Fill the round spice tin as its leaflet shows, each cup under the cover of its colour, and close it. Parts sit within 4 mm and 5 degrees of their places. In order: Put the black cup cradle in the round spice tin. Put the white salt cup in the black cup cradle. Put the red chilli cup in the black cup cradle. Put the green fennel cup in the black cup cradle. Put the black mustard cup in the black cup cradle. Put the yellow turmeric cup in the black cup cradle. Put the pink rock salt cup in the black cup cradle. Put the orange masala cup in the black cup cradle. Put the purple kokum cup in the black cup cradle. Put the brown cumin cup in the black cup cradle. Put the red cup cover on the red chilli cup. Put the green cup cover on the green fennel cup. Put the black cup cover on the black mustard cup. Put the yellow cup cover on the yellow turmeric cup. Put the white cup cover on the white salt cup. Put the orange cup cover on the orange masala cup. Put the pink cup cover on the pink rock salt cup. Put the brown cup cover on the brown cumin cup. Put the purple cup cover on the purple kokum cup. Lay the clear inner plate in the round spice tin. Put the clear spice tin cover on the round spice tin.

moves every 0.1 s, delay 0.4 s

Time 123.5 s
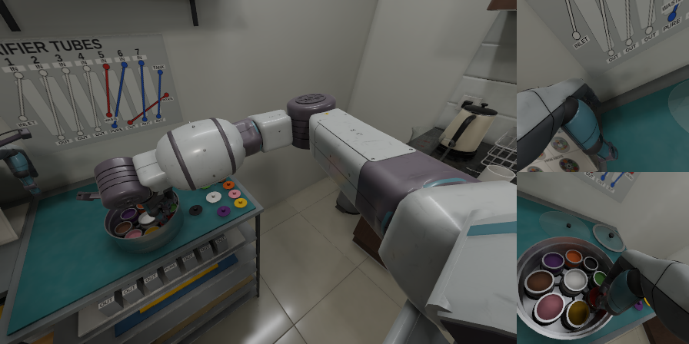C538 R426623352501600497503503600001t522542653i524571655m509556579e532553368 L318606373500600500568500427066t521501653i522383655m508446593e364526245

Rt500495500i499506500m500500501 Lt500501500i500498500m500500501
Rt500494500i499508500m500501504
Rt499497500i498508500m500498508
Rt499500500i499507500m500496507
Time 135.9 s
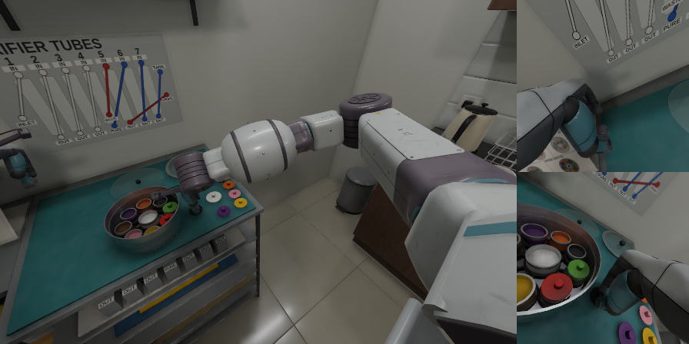C538 R443633370500600500460500592001t522542653i524574655m509554593e565553367 L318606373500600500568500427015t524467633i526417635m508446593e364526245

R500474500500494500500i501490497m500500496
R500460500500489500500m500500496e514479499
R499453499500485500500m500500496e516476498
R498450500500484500500e517475498
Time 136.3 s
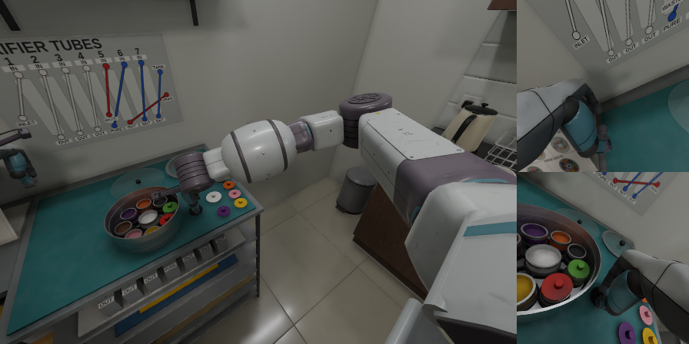C538 R443633369500600500460500592000t521543653i525572654m509553590e565553367 L318606373500600500568500427015t524467633i526417635m508446593e364526245

R496457500499485500500m500500496e512481498
R489471501499487500500e503487500
R479484502500488501500m500501497e492492502
R465497502500487500500e477498505
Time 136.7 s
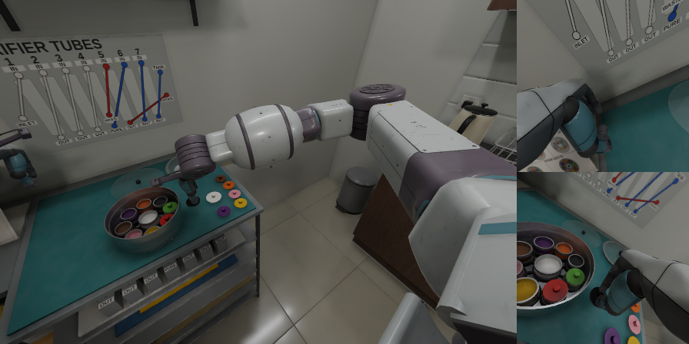C538 R442621370500600501450500587000t521543653i524572654m509553585e570546367 L318606373500600500568500427015t524467633i526417635m508446593e365526245

R454502504500484500500e465501505 Le501496501
R448509503499483500500t502510497m500501498e461503505
R451515502500483501500e461506503
R462522502500485501500
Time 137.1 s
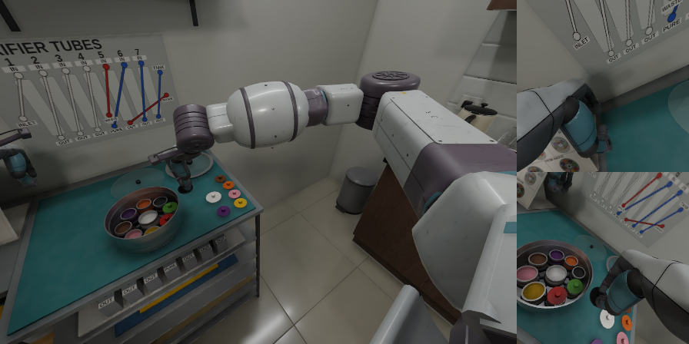C538 R438606370500600500432500573000t521543653i524572654m509554581e571540367 L318606373500600500568500427015t524467633i526417635m508446593e364526245

R475524502500487501500
R489522501500492501500
R497515500
R501508500
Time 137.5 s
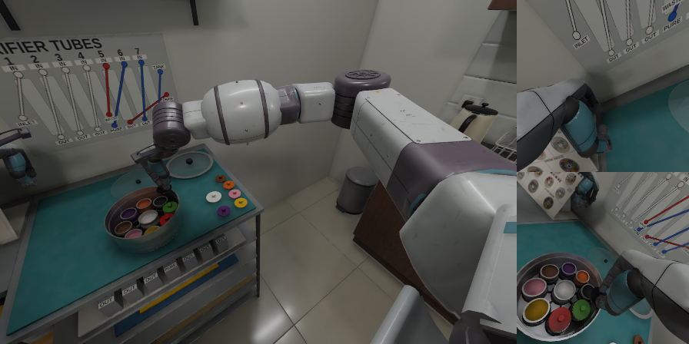C538 R419608371501600500417501556000t521543653i524572655m509555579e556541369 L318606373500600500568500427015t524467633i526417635m508446593e365525245

R501504500
hold
hold
hold
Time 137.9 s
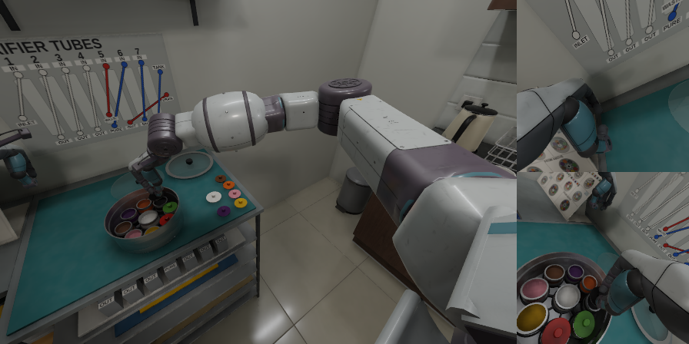C539 R412617371501600500411500545000t521543653i524572655m509556578e550545369 L318606373500600500568500427015t524467633i526417635m508446593e365525245

hold
R500506502499500499500
R500511505499500498500
R499512504
R499510502e498501500
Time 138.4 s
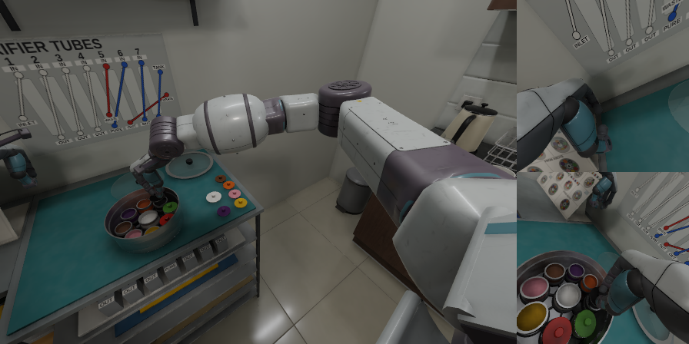C538 R412618371500600500411500545000t521543653i524572655m509556578e550546369 L318606373500600500568500427015t524467633i526417635m508446593e365525245

R500509500
R501507500
R501505500
R500502500
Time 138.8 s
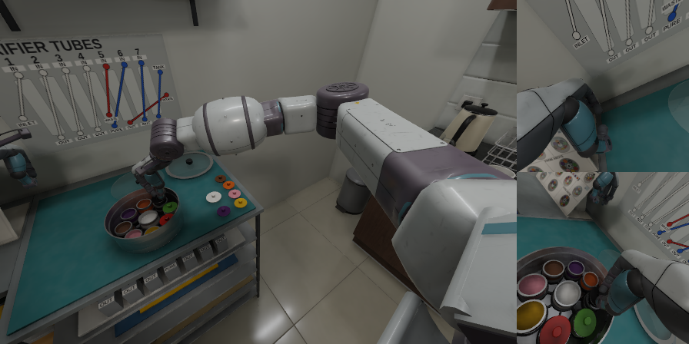C538 R412621373502600499411502545000t521543653i524572655m509556578e549547369 L318606373500600500568500427015t524467633i526417635m508446593e365525245

hold
hold
R500501500499500500500t501505499i501495499
Rt500501500i500501500
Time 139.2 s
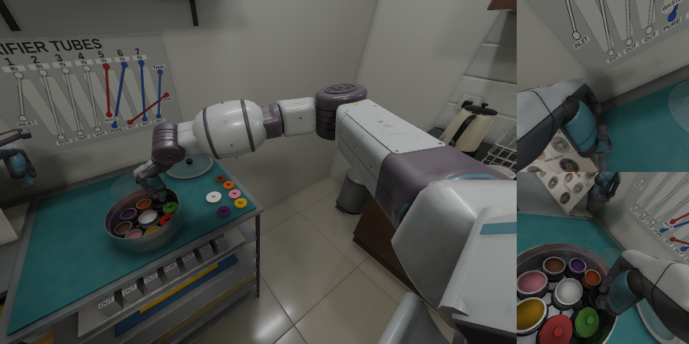C538 R412624373502600499411502545000t521543653i524572654m509556578e549548369 L318606373500600500568500427015t524467633i526417635m508446593e365525245

Rt500499500
hold
Rt500499500i500501500
Rt500499500
Rt500496500i499504500
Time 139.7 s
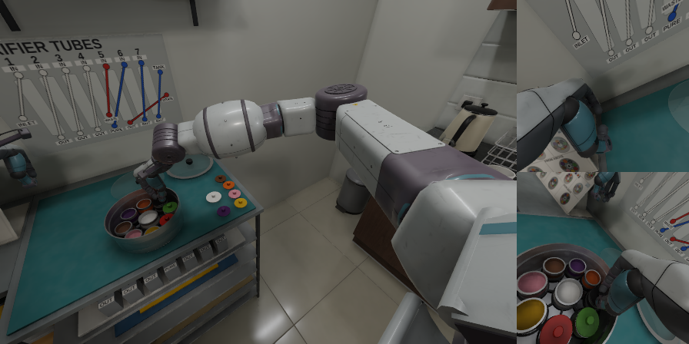C538 R412624373502600498411502545001t521542653i524572655m509556578e549548369 L318606373500600500568500427015t524467633i526417635m508446593e365525245

Ri499504500
Rt500498500i499505500
hold
R500493501
R501480501
R508470501m500500502
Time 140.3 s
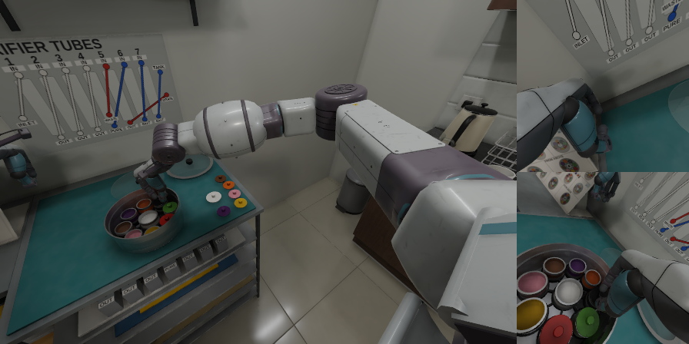C538 R412624372502600498411502545006t521538653i524575654m509556578e549548369 L318606373500600500568500427015t524467633i526417635m508446593e365525245

R521472500m500496505e522484500
R536481502t501501500i500501500m500499514e537488498
R549491504500500500500t501504499i501497499m500500511e549494496
R557498505t500499500i500500501m500502508e557498493
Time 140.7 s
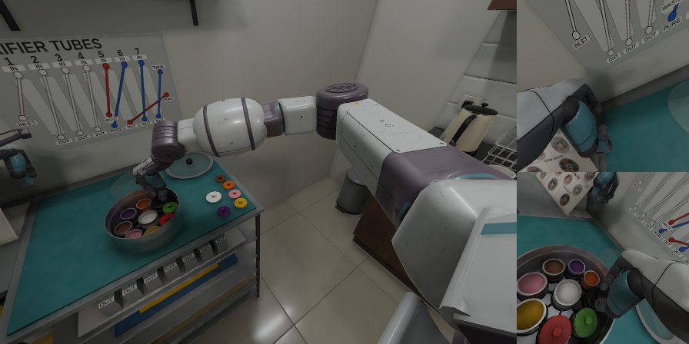C538 R412622373502600498411502545009t521538653i523578654m509556578e550547369 L318606373500600500568500427015t524467633i526417635m508446593e365525245

R559503504500500500500t500501500i499500500e558500490
R557499505t500503499i500497499m500500499e559499486
R557499505t500499500i500499500m500500501e558501483
R558502504500500500500e558502480
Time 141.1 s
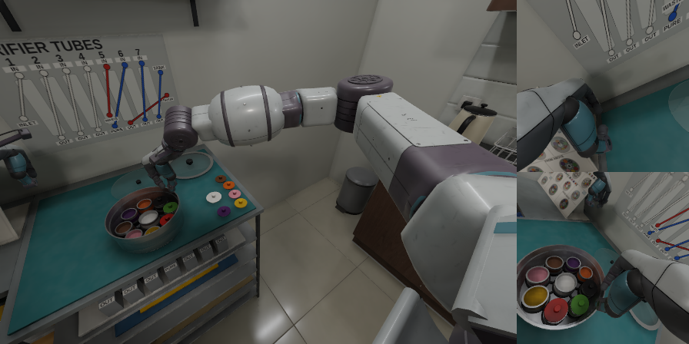C538 R425612374501600499411501545007t521539653i524579654m509553590e563542368 L318605373500600500568500427015t524467633i526417635m508446593e365525245

R558505505t500497501e555500478
R557508505
R556512505t500503500i500496499m500500499
R548518503500500500500t500501500i500499500m499500500
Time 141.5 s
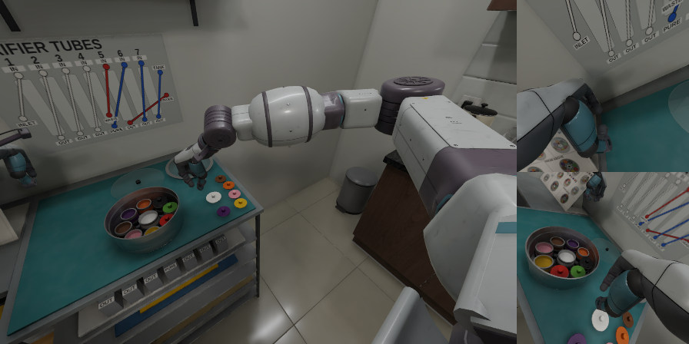C539 R446612375501600500411501545004t522541652i524577654m509554591e587543362 L318606373500600500568500427015t524467633i526417635m508446593e365525245

R534525503
R519526502t500499500i500502500m500500501
R507521501i500501500
R501512501
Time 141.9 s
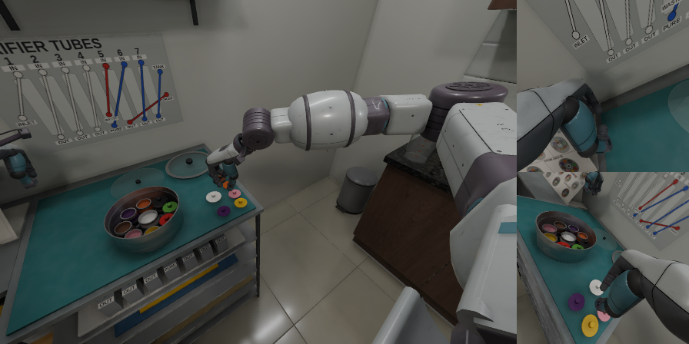C538 R473615377500600500411500545007t521539653i523577655m509554593e610543352 L318606373500600500568500427015t524467633i526417635m508446593e365525245

R499505500
hold
hold
hold
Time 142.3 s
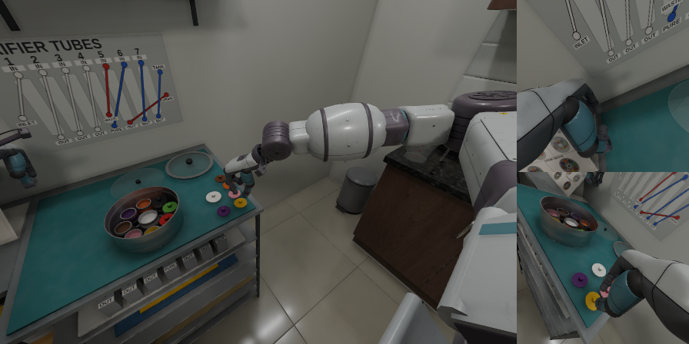C538 R482624377500600500411500545006t521539653i524577655m508554593e617545347 L318605373500600500568500427015t524467633i526417635m508446593e365525245

R500501500
hold
hold
hold
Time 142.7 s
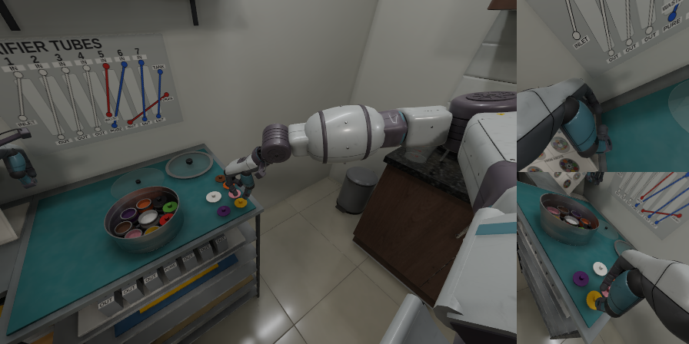C538 R482626377500600500411500545006t521539653i524577655m509554593e617546347 L318605373500600500568500427015t524467633i526417635m508446593e365525245

R500509502
R499518503
R499520502
R500515501
R500508500e499498501
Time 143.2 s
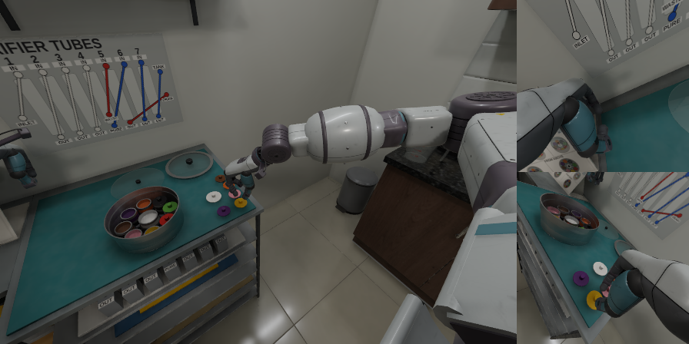C538 R482626377500600500411500545006t521539653i524577655m509554593e617546347 L318606373500600500568500427015t524467633i526417635m508446593e365525245

hold
hold
Rt500501500i500499500
Rt500504500i500496500
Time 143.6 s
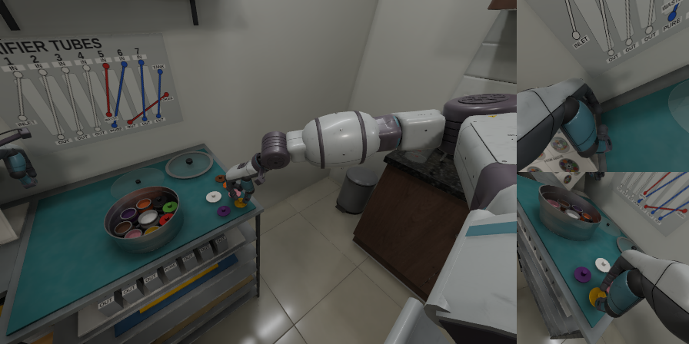C539 R482633378500600500411500545006t521539653i524577655m509554593e616547348 L318606373500600500568500427015t524467633i526417635m508446593e365525245

hold
Rt500499500i501496500
Ri501495500
hold
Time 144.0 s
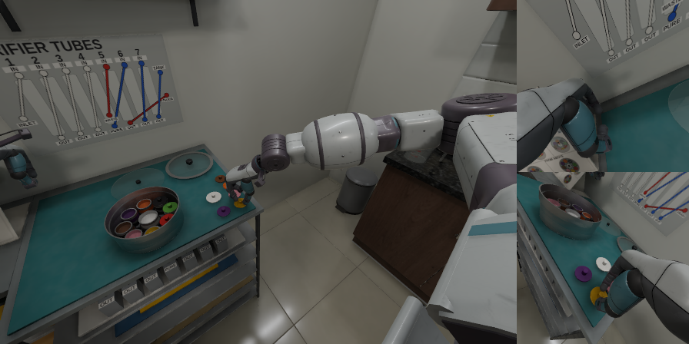C538 R482634378500600500411500545007t521539653i524577655m509554593e615547349 L318606373500600500568500427015t524467633i526417635m508446593e365525245

Rt500504499i500497499m500500499
Rt501509498i501494497m500500496
Rt501513497i501490496
Rm500500496
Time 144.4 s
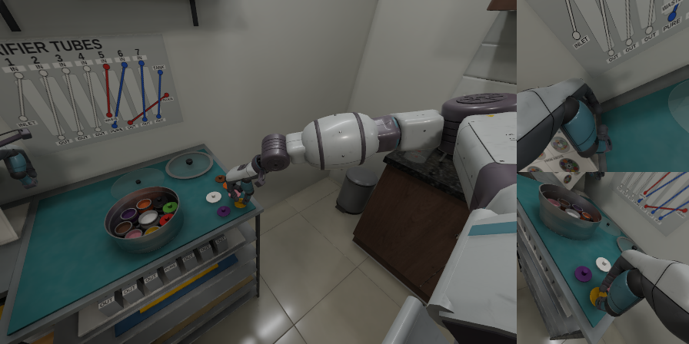C538 R482633378500600500411500545004t521540653i524573655m509554593e615547349 L318606373500600500568500427015t524467633i526417635m508446593e365525245

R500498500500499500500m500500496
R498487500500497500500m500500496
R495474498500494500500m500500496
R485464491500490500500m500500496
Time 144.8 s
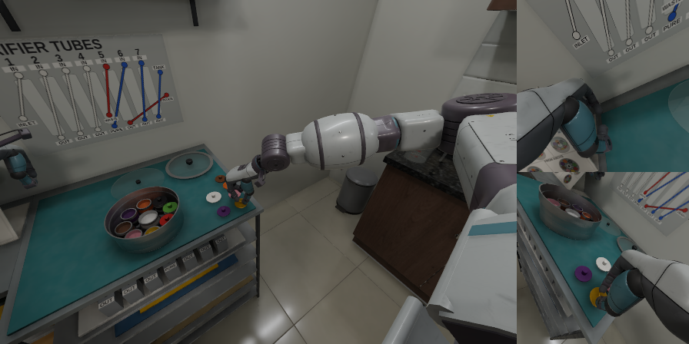C538 R482634378500600500411500545000t521542653i524571654m509554590e615547348 L318606373500600500568500427015t524467633i526417635m508446593e365525245

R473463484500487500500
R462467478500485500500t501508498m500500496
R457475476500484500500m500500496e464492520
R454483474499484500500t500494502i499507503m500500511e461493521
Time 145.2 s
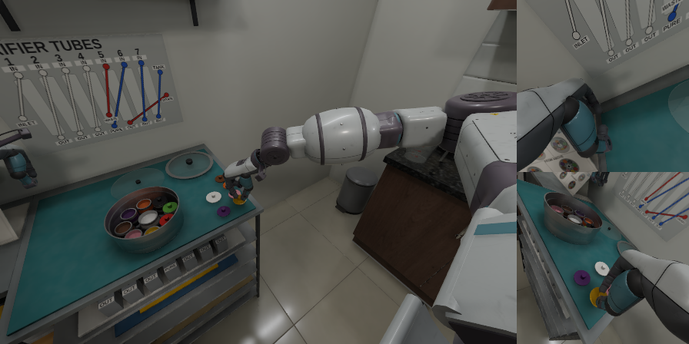C539 R481627377500600500408500540000t521542653i524572654m509555585e616546348 L318606373500600500568500427015t524467633i526417635m508446593e365525245

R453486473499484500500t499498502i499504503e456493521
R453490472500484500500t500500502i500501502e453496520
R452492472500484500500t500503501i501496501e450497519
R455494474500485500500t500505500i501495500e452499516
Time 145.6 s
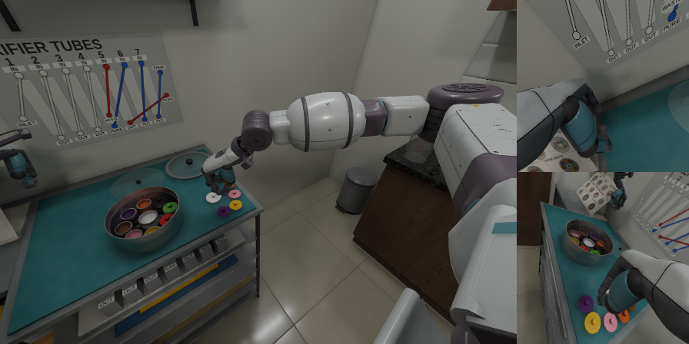C538 R465614369500600501402500519000t522549651i525565653m509555580e606543354 L318606373500600500568500427015t524467633i526417635m508446593e365525245

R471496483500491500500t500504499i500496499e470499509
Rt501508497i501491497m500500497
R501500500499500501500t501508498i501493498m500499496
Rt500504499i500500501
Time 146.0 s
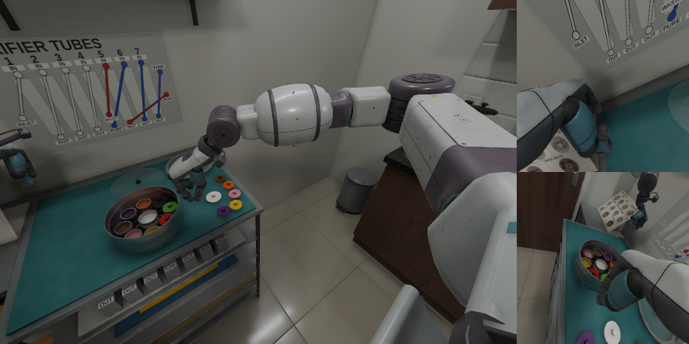C538 R446610357500600500400500497000t521548654i525568656m509555593e588540362 L318605373500600500568500427015t524467633i526417635m508446593e365525245

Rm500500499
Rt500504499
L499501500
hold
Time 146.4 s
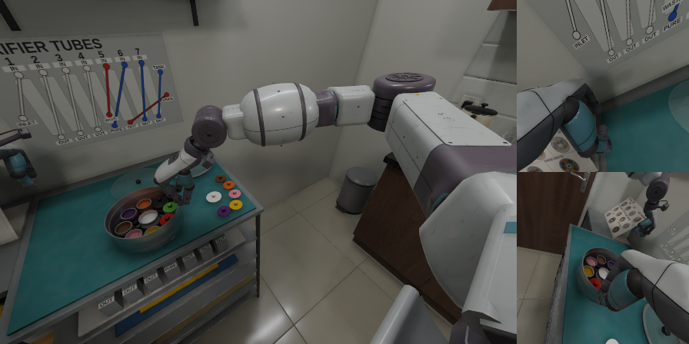C538 R441610354501600500400501491000t521548653i525563655m509554591e580541365 L318606373500600500568500427015t524467633i526417635m508446593e365525245

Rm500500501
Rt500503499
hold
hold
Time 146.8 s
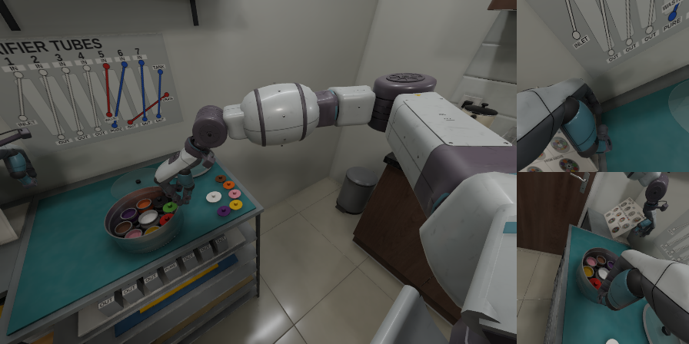C538 R441610355500600500400500491000t521549653i525566655m509554590e580541365 L318606373500600500568500427015t524467633i526417635m508446593e365525245

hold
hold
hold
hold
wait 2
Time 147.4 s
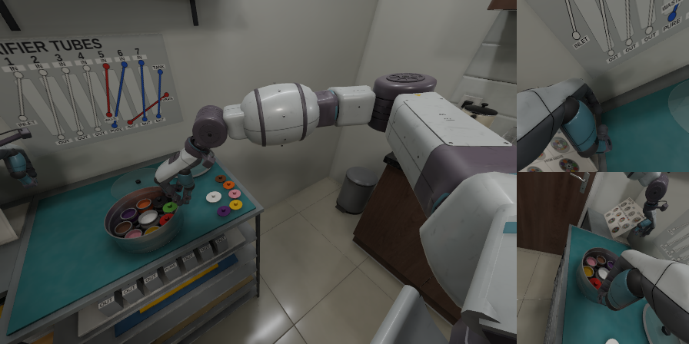C538 R441610355500600500400500491000t521549653i525566655m509554590e580541365 L318606373500600500568500427015t524467633i526417635m508446593e365525245

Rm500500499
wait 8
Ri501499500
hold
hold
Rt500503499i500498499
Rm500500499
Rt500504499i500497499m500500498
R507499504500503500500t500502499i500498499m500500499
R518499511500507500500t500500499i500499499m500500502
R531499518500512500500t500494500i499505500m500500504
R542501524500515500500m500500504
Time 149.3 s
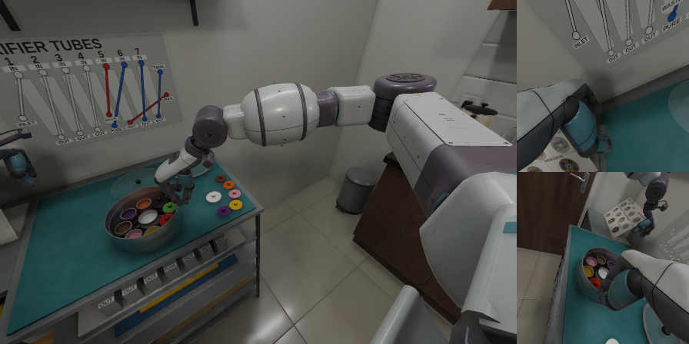C538 R441610355500600500400500491000t521550653i526566656m509554590e580541365 L318606373500600500568500427015t524467633i526417635m508446593e365525245

R547504527500517500500t500494500i499505500e546499482
R548507528500518500500t501498500
R545512527500519500500t501496500i500504500
R543518526500518499500t501498500i500502500
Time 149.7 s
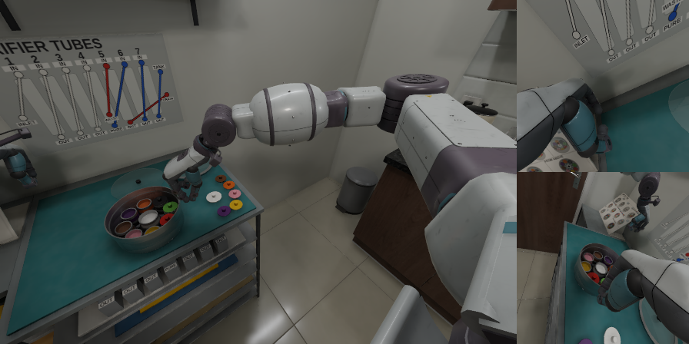C538 R448609358500600500400500500000t521549653i525568655m509554590e588541363 L318606373500600500568500427015t524467633i526417635m508446593e365525245

R535524521500516499500t500496500i499504500
R524529514500514499500t500499500i500501500
R512527507501510500500t500497501i499503500
R504520503
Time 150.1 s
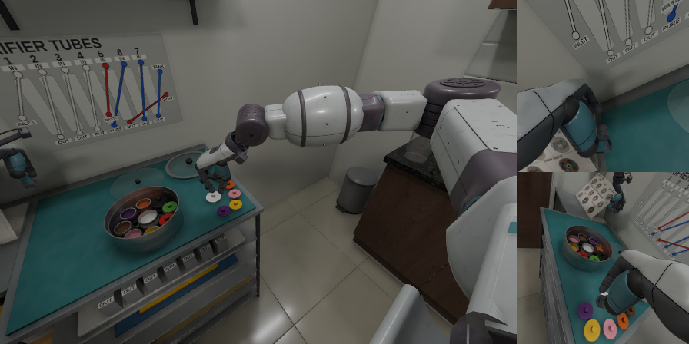C538 R467612369499600500403499526000t521543653i524573655m509554593e606542354 L318605373500600500568500427015t524467633i526417635m508446593e365525245

R500511501e498499501
R500505500
R500501500
hold
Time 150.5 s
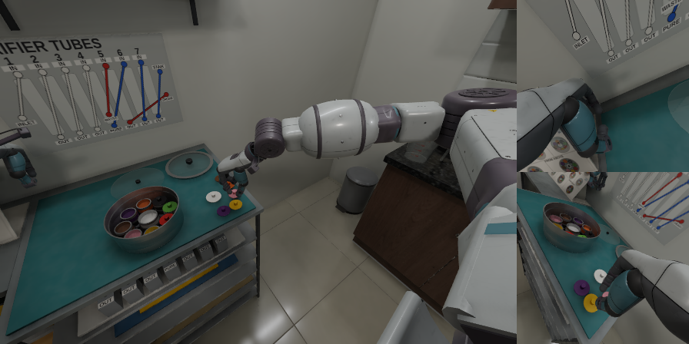C538 R477621375500600499410500543004t521541653i524576655m509554593e613545349 L318605373500600500568500427015t524467633i526417635m508446593e365525245

R500501500
hold
hold
hold
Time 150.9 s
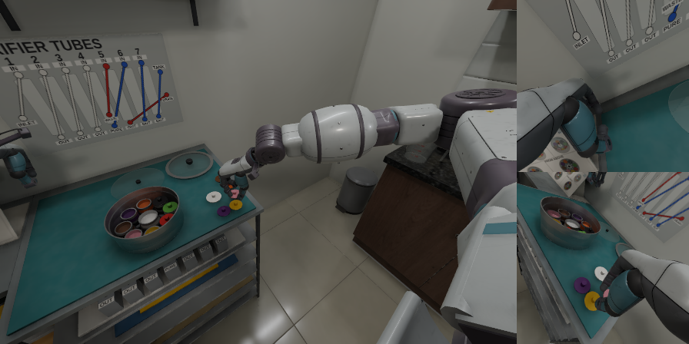C538 R478625376500600500411499545007t521538654i523577655m509554593e613545350 L318605373500600500568500427015t524467633i526417635m508446593e365525245

R500509499
R500518499
R500521499
R500515500
R500508500
hold
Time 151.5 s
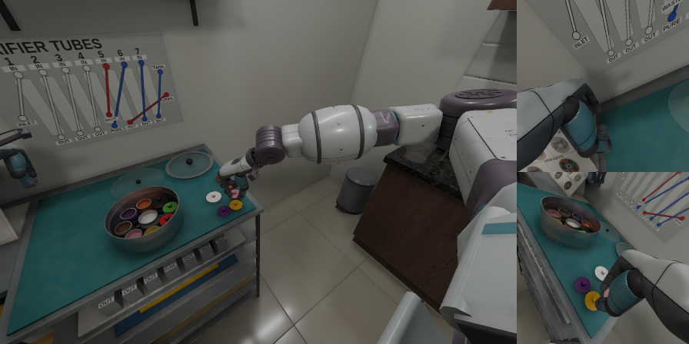C538 R478627376500600500411500545007t521538654i523577655m509554593e613546350 L318606373500600500568500427015t524467633i526417635m508446593e365525245

hold
R500501500t500504500i500498500
Rt500507500i501495500
Rt500502500i501494500
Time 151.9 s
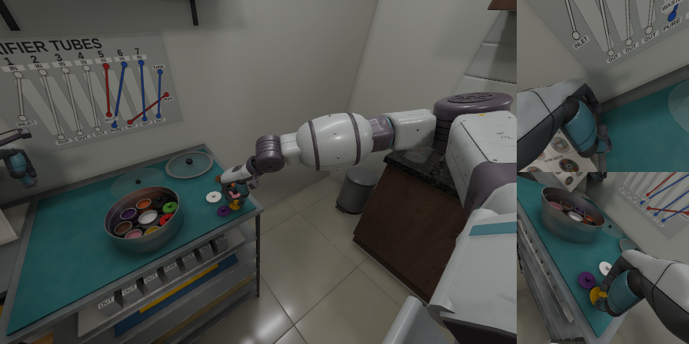C539 R478633376500600500411500545007t521538654i523577655m509554593e612547350 L318606373500600500568500427015t524467633i526417635m508446593e365525245

Ri501494500
Rt500506498i500497499
Rt501510497i501494497m500500498
R500499500t501510497i501493497m500499496
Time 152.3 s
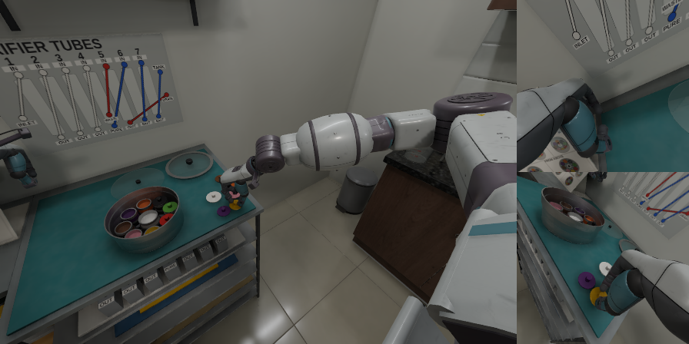C538 R478633376500600500411499545005t521540654i524576655m509554593e612547350 L318606373500600500568500427015t524467633i526417635m508446593e365525245

R499488499500498500500t501510498i501492498
R496475498500494500500t501510498i501491498m500500496
R486465492500490500500t501510497i502490497m500500496
R476463486500486500500t502511497i502489496m500500496
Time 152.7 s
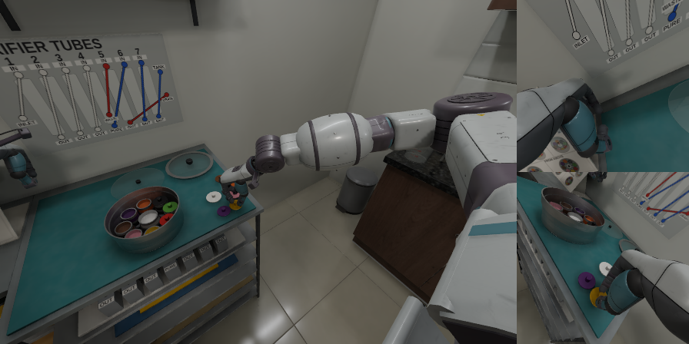C538 R478633376500600500411499545001t521542653i524573655m509554592e612547350 L318606373500600500568500427015t524467633i526417635m508446593e365525245

R465467480500484499500t502512497i502488496m500500496e475490515
R460475477499484499500e465489519
R456481475499484500500m500500496e459490520
R455487474500484500500
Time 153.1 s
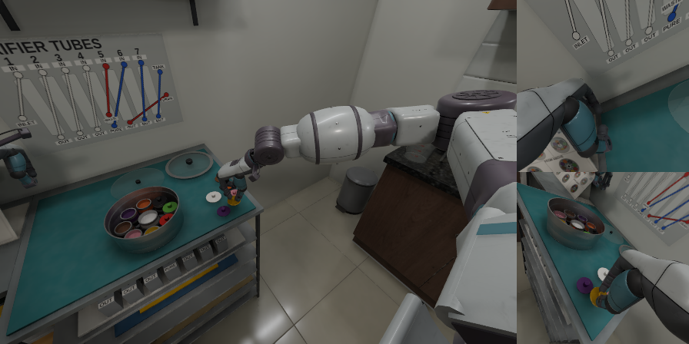C538 R476625374499600500408499538000t521544653i524573655m509554587e612546351 L318605373500600500568500427015t524467633i526417635m508446593e365525245

R454487474500484501500
R455492472499484500500t502512496m500501498
R454494473500484500500e451497515
R453496473500484500500e449497513
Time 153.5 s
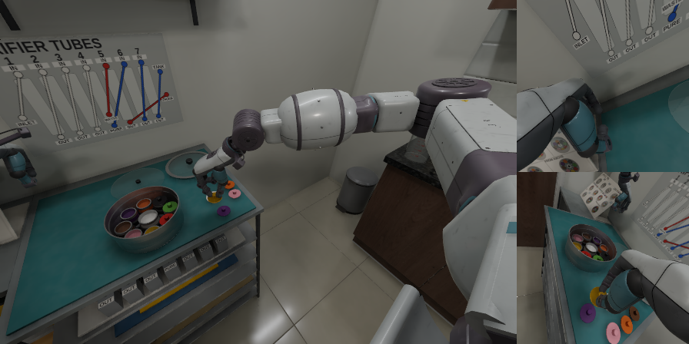C538 R463614367500600500402500519000t521544654i524572655m509554583e599541358 L318605373500600500568500427015t524467633i526417635m508446593e365525245

R453497474500484501500e447499510
R455499474499485501500e450503508
R461500477500487501500e454503505
R470504481500489500500e463505503
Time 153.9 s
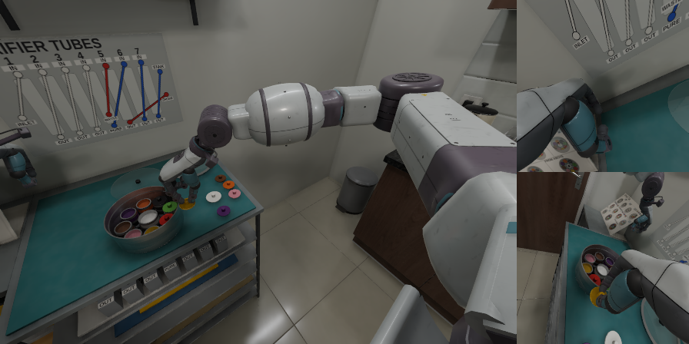C538 R441609354501600500400501493000t521544653i524573655m509555580e580540365 L318605373500600500568500427015t524467633i526417635m508446593e365525245

R481511489500490501500e475508501
R491522494500492501500
R497521499500495501500
R499514500500498500500
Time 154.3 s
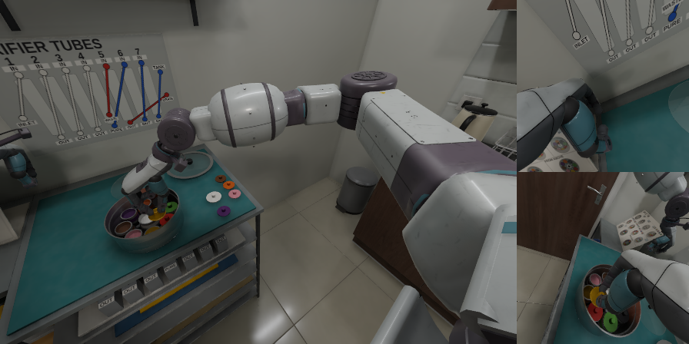C538 R423610344500600500404500472000t521544653i524573655m509555579e559541369 L318606373500600500568500427015t524467633i526417635m508446593e365525245

R500506500
hold
R500501500
hold
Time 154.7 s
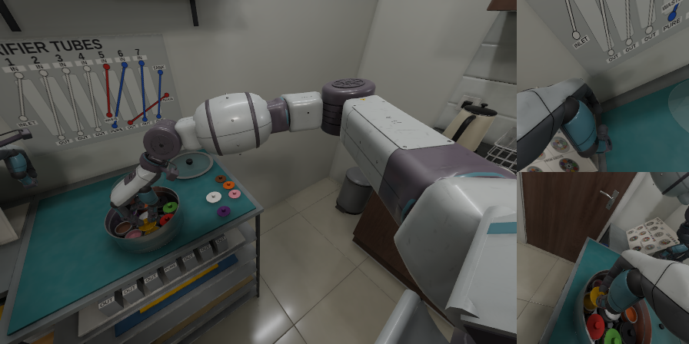C538 R417615341500600500408500462000t521544653i524573655m509555579e552545369 L318606373500600500568500427015t524467633i526417635m508446593e365525245

hold
hold
hold
R502505498
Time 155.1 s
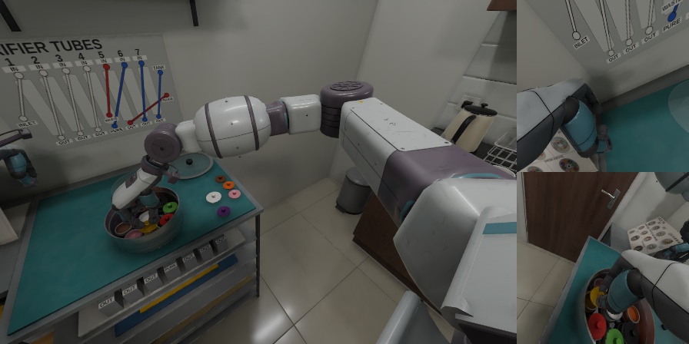C538 R417618341500600500408500461000t521544653i524573655m509555579e551546369 L318606373500600500568500427015t524467633i526417635m508446593e365525245

R504511497499500500500
R504513497
R502510499
R500508500
R500508500
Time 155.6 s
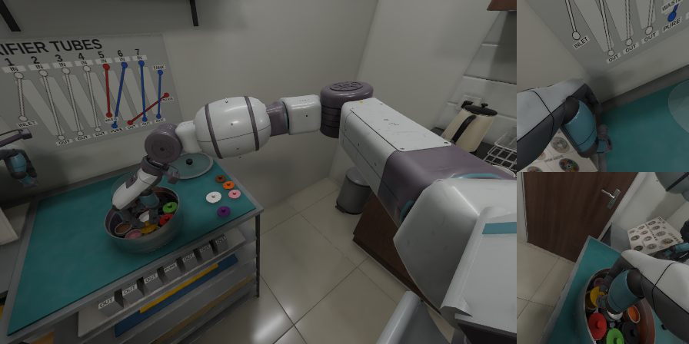C538 R417618341500600500408500461000t521544653i524573655m509555579e551547369 L318606373500600500568500427015t524467633i526417635m508446593e365525245

R500505500
hold
hold
Rt502509497i501492497m500501499
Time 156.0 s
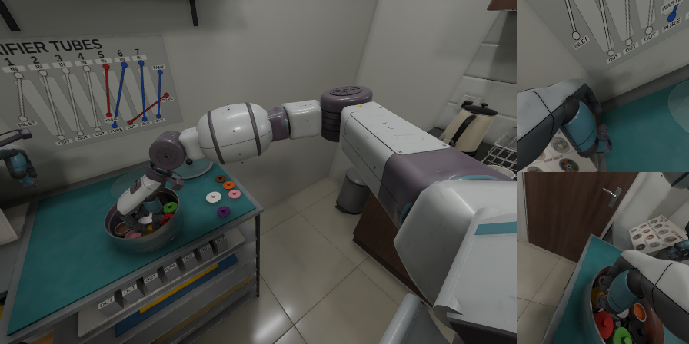C538 R418623340500600499408500461000t521544653i524573655m509555579e552549369 L318606373500600500568500427015t524467633i526417635m508446593e365525245

Rt500503499i500497499m500501500
Rt500499500i500501500m500499500
Rm500499501
Rt500499500i500501500
Rt500499500i500501500
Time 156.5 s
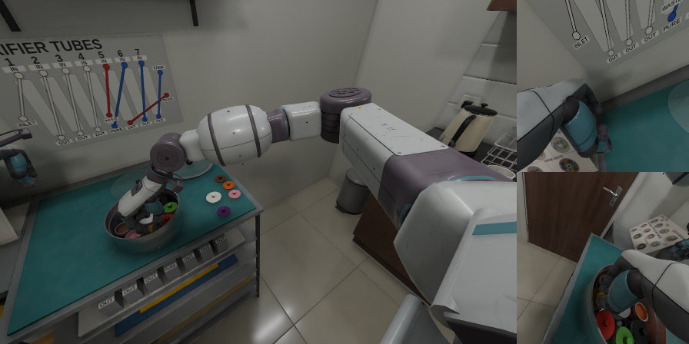C538 R418624340500600499408500461000t521544653i524573655m509555579e552550369 L318606373500600500568500427015t524467633i526417635m508446593e365525245

Rt501497500i500503500
Rt501494500i499506500m500500502
Rt501493500i499506500m500497505
Ri499506500m500499509
R500498500t500499500i499504500m500501506
R500487500t500502500m500500504e501491501
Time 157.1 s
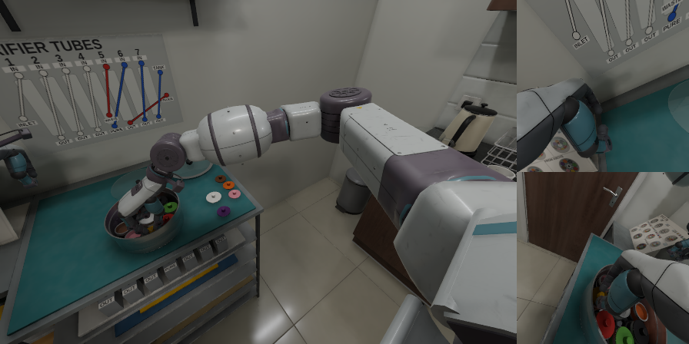C538 R418624340500600499408500461003t521542653i524575655m509555580e552550369 L318606373500600500568500427015t524467633i526417635m508446593e365525245

R502475503t500502500i500499500m500500503e505485501
R511471514500502500500i500497500m500500503e516486500
R521475527500503500500t500501500i500499500m500501504e528490499
R531486538500504500500e536495497
